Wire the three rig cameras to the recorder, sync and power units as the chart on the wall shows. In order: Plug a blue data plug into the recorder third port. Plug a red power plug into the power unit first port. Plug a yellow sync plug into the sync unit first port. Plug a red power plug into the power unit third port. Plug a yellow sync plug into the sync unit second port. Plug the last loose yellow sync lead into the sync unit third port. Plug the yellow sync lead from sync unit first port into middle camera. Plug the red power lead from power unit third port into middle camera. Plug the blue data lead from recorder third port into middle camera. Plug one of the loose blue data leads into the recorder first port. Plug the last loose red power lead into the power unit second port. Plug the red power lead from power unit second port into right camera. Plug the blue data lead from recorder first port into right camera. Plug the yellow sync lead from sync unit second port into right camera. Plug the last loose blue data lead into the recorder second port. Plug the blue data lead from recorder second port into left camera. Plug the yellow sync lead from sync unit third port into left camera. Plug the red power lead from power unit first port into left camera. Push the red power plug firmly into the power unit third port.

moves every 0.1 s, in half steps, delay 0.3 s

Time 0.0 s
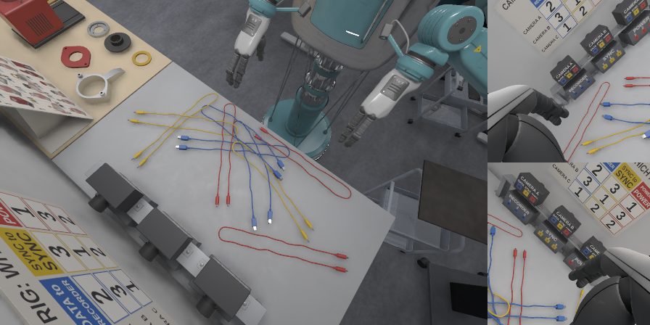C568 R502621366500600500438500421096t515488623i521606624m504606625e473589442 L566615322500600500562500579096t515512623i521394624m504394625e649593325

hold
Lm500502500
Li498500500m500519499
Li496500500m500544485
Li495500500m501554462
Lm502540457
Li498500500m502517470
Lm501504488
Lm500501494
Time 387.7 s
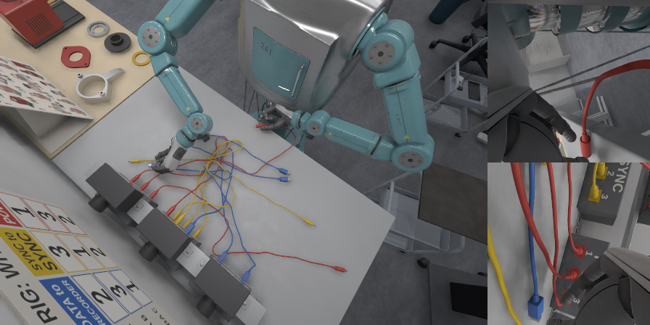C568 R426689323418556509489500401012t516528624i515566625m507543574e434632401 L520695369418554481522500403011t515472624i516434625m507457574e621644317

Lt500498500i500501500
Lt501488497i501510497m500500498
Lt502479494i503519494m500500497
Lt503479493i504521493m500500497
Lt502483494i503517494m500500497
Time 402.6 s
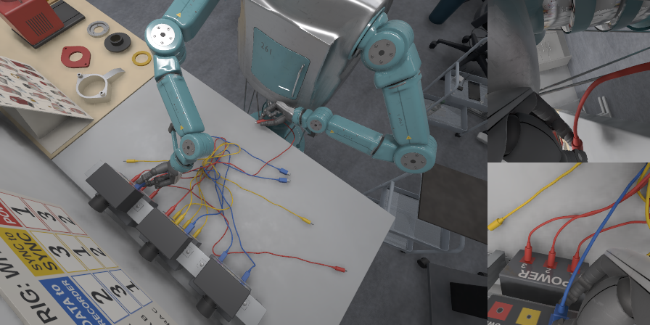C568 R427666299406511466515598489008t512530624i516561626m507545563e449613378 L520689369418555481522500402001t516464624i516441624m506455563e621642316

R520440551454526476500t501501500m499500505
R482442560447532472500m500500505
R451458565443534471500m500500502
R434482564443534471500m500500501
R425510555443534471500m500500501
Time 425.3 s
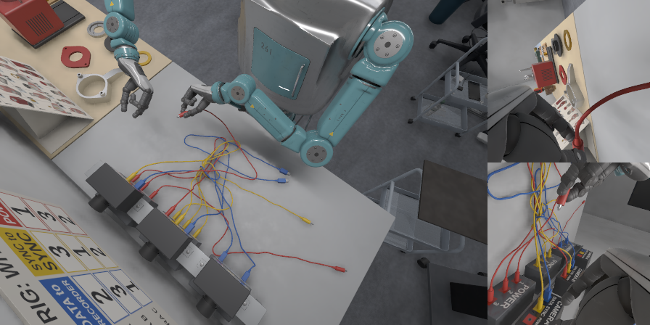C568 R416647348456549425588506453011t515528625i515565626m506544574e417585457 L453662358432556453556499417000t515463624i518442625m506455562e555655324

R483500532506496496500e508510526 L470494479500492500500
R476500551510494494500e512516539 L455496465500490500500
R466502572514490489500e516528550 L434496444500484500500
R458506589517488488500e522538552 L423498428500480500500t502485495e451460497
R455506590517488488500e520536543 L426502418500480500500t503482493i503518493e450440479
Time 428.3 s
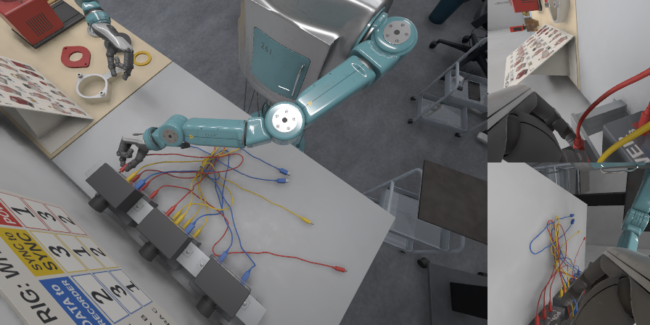C568 R400649385478572434595500468011t515528625i515565626m506544574e425597478 L412664312449558436577498437000t516463624i517442625m506455562e524621323

L496500489497502496500
hold
hold
L497502488495504496500
L495502482494510493500
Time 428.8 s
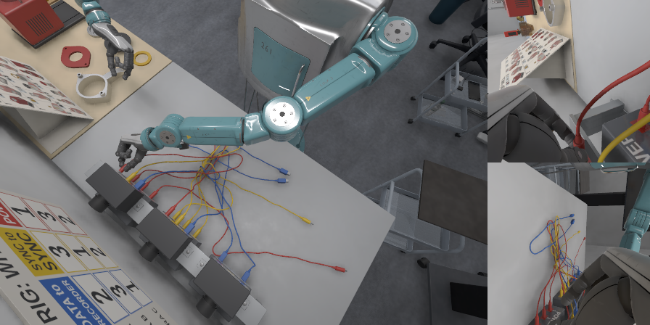C568 R400649385478572434595500468011t515528625i515565626m506544574e425597478 L411664311450558436576494435000t517463624i516443624m506455563e522618325

L495500482t501469485
hold
L502510490499500497500t501478489i505523488
Lt501482492i504519491
Lt498504502i500497501m500502512
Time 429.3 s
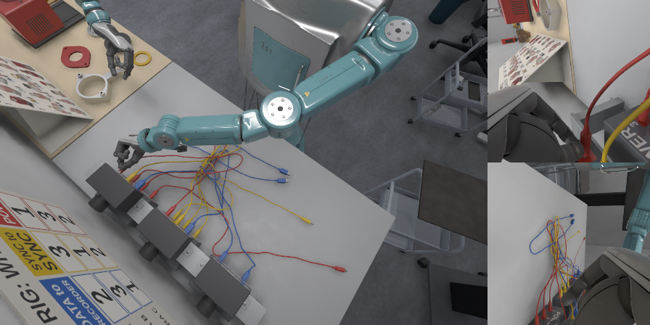C568 R400649385478572434595500468011t515528625i515565626m506544574e425597478 L410663310448558437572490431000t518455621i517447623m506455563e521616326

Lt498501501i500501500m500502510
Lt498506503i499495502m500500509
Lt499500500i500501500m500500502
L501506498502496501500t500499499i500501499m500500499
L503500504503494504500t501498499
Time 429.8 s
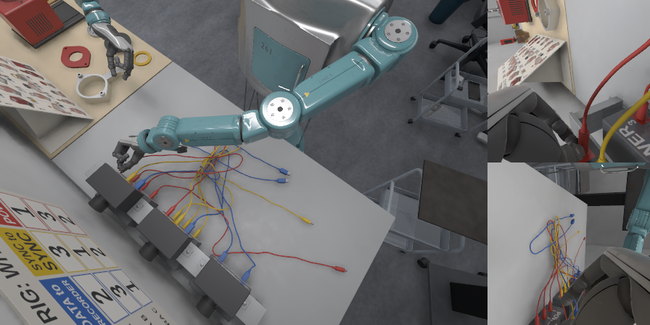C568 R400649385478572434595500468011t515528625i515565626m506544574e425597478 L410663309448558437572489431000t516457623i516444624m506457572e521616326

L502500505503496504500t501500500i500500499m500500498
L503500504t501501500i500499500
L506504507495498502500t501502500i500498500
L507508512484498506500t501504500i500496501
L510512516479498508500t499508501i499493501m500500501
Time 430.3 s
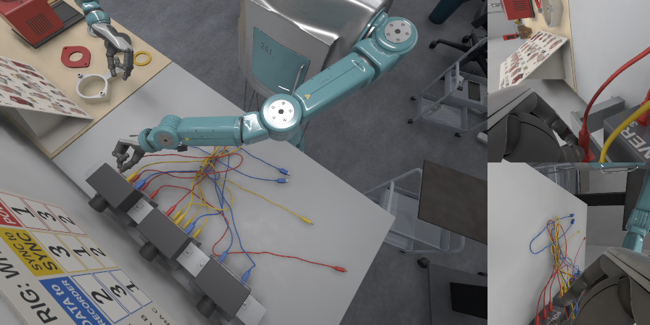C568 R400649385478572434595500468011t515528625i515565626m506544574e425597478 L410663310449558437574492433000t516459623i516444624m506457572e521616325

L510512516476498509500t499510501i499491501m500500502e515530496
L510512516475498510500t499508501
L510510516475498510500i500499500m500500502
L508506511481498507500i500502500
L502502505491500505500
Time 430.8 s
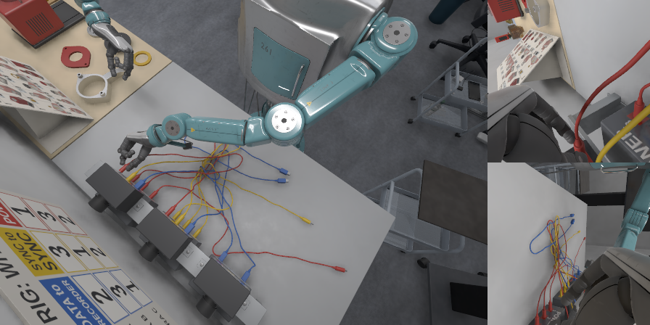C568 R400649385478572434595500468011t515528625i515565626m506544574e425597478 L413665313447544427576486436007t515468624i515435625m506457573e524622323

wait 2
Lt500499500
L500502500t500495500i500504500
L499504502
Lt500495500i500505500
Lt500495500i500505500
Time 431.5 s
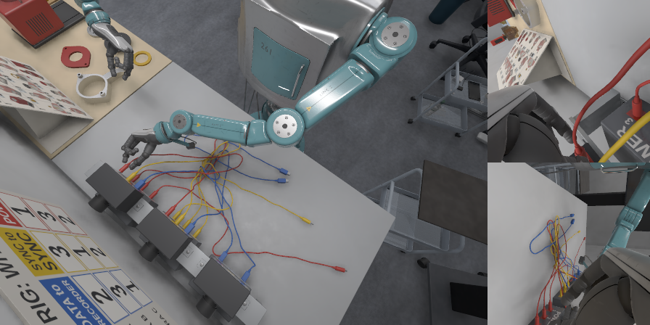C568 R400649385478572434595500468011t515528625i515565626m506544574e425597478 L414666315446534423577483438009t515471624i515435625m507457574e527627324

Li501505500
Lt501495498i501505498m500500499
Lt501494498i501505498m500500498
Lt501492498i501506498m500500497
Li501507498m500500497
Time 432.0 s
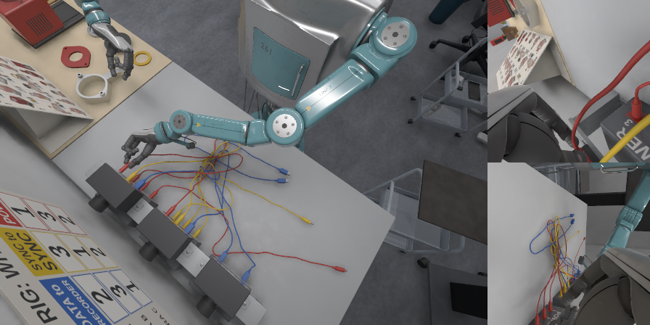C568 R400649385478572434595500468011t515528625i515565626m506544574e425597478 L414666315446534423577483438000t515464625i516442626m506457574e526628324

Lt501491498i501508498m500500497
Lt500490497i501508497m500500497
Lt501489496i502510496
Lt501488496i502511496m500500498
Lt501487496i502512496m500500497
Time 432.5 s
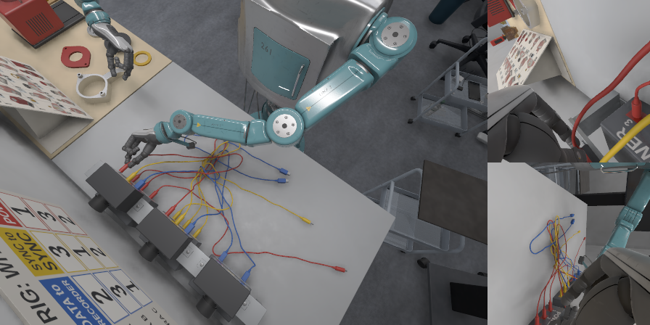C568 R400649385478572434595500468011t515528625i515565626m506544574e425597478 L414666315446534423577483438000t515462624i516445625m507456570e526628324

L498500499t501486495i502513495
L499498497t501485494i502514494m500500497
L497496496t501487495i502512495m500499498
L496496494498500499500t501489496i502510496m500499498
L494498490499500497500i502510497m500499498
L493498488497500496500t501487496i502512496
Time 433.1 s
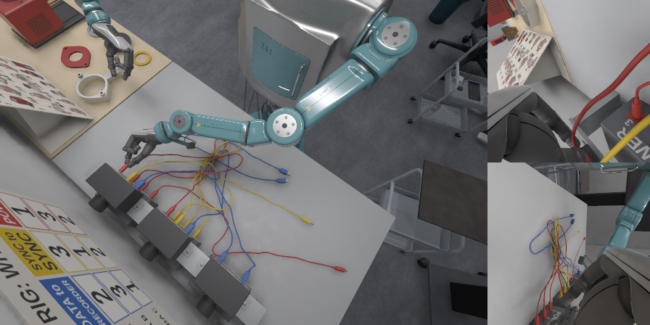C568 R400649385478572434595500468011t515528625i515565626m506544574e425597478 L414666315446534423577483438000t515461624i516445625m507456566e526628324

L493498486t501486495i502513495
L494500484498500499500t500487496i501512495
Lt500489496i501510496
Lt500490497i501509497
hold
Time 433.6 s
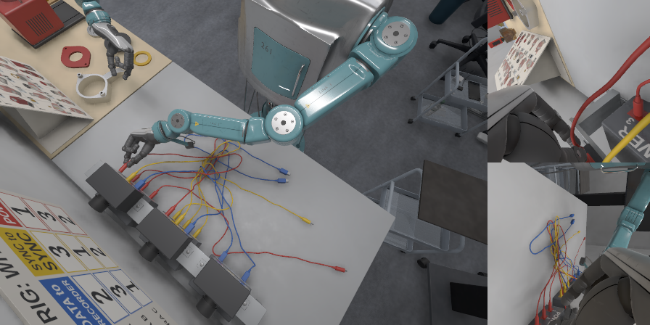C568 R400649385478572434595500468011t515528625i515565626m506544574e425597478 L413665315446534423576481438000t517461624i517445625m507455563e525626325

hold
L493500481498500499500i501511496
L492500480i501510496
L491500478t499491497i502509497
L491502476496500498500t498492497
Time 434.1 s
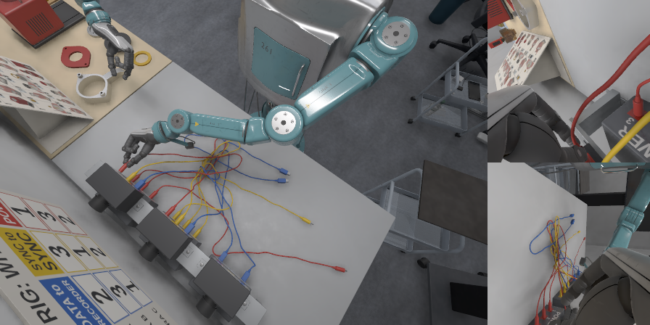C568 R400649385478572434595500468011t515528625i515565626m506544574e425597478 L413665315445534423576481438000t517461624i516444625m507455563e525626325

L491502476t498490497i502511497
L491502476498498499500t497489496i501512495
Lt498488496i502514495
Lt498489496i502512495
Lt498488496
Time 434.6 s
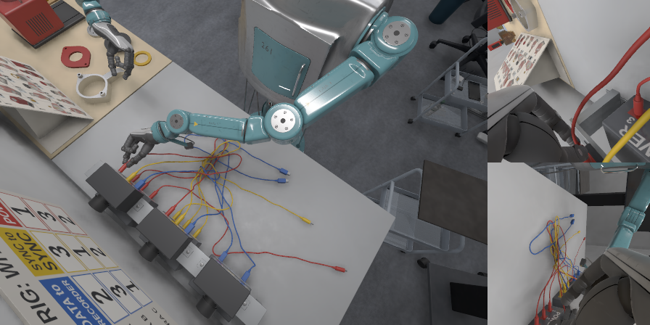C568 R400649385478572434595500468011t515528625i515565626m506544574e425597478 L412665315445534424575480437000t519460624i517444626m507455563e525625325

L491502472
L490502469496500498500t498486495i502514494
L490502469t497484494i502517493
L490502469t497484494
Lt497484494
Lt496488496i502513495
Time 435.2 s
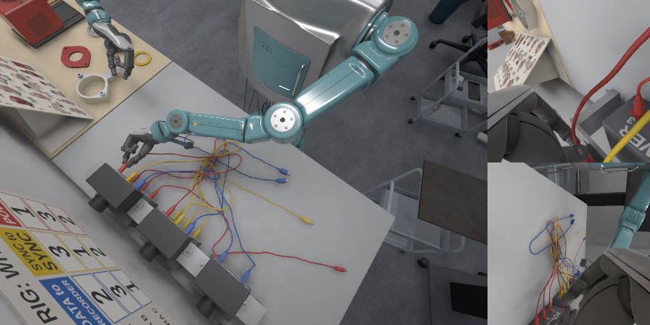C568 R400649385478572434595500468011t515528625i515565626m506544574e425597478 L412665315445534424575480437000t520460624i517444625m507455563e524625326

Lt496493498i502508497m500500501
L489502466496498498500t495496499i501506498m500501503
L489502464
Lm500501504
L489504462
R495504496
